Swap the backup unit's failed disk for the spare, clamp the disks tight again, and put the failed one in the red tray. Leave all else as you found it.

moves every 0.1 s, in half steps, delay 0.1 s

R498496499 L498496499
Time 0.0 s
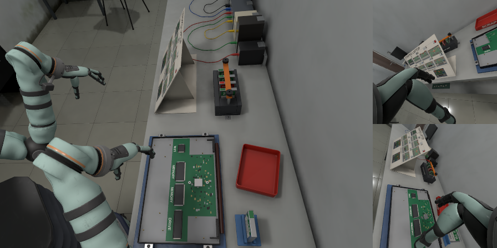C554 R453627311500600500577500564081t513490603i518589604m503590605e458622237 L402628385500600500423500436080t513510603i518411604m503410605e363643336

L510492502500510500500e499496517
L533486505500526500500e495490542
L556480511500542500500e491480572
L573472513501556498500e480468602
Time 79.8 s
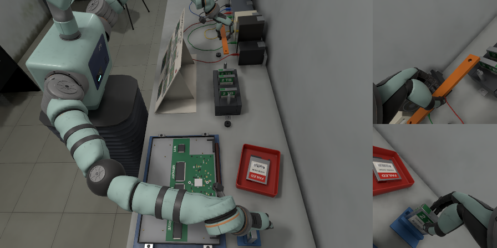C554 R530667281500600500600500499027t513519604i520559605m505559605e437622301 L527646475500600500400500501017t513477605i520446605m506447606e450581524

Rt500503500i500495500m500495500
Rt500504500i500495500m500495500
Ri500495500m500495500
Rt500504500i500495500m500495500
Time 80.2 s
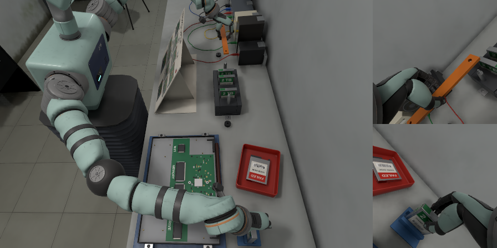C554 R530667281500600500600500499018t513523604i520554605m505553605e437622301 L527646475500600500400500501017t513477605i520446605m506447606e450581524

Rt500504500i500495500m500495500
Rt500504500i500495500
Rt500499500i500496500m500500499
Rt500505499i499498499m500498499
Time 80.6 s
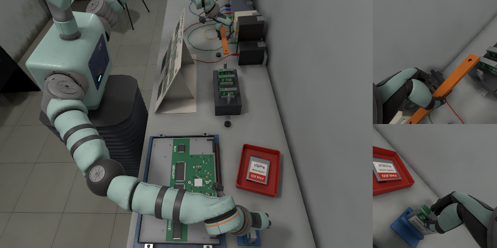C554 R530667281500600500600500499012t513524605i520549606m505549606e437622301 L527646475500600500400500501017t513477605i520446605m506447606e450581524

Rt501509497i499497498m500496498
R497492503t501512497i499497498m500495498
R497474503i499495498m500494498
R498454506501498498500
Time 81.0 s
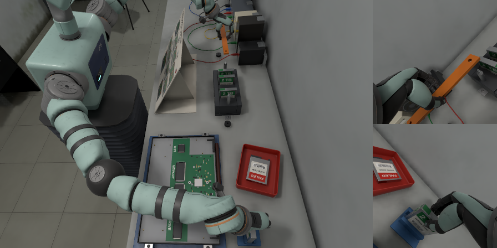C554 R530666282500600500600500499011t513525604i520549605m506549605e437622301 L527646475500600500400500501017t513477605i520446605m506447606e450581524

R496446529500490500500e501474498
R495446559500482500500
R493454584500474500500
R495464604500466500500
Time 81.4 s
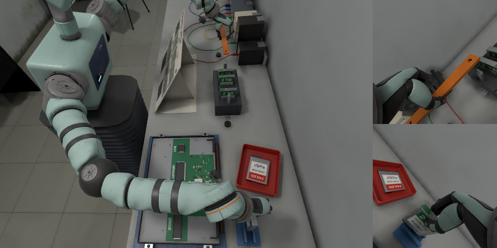C554 R530656290500600500600500508011t513525604i520549605m506549606e435617300 L527646475500600500400500501017t513477605i520446605m506447606e450582524

R495470613500464500500
R495470615501464498500
R493468614503462499500
R493468614502462501500
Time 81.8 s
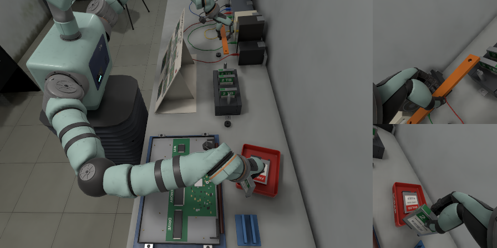C554 R529650314501600500594500535011t513525604i520549605m506548606e435616299 L527646475500600500400500501017t513477605i520446605m506447606e450581524

R495468613500464500500
R495470615500464500500
R494470612502464501500
R494468612502464501500
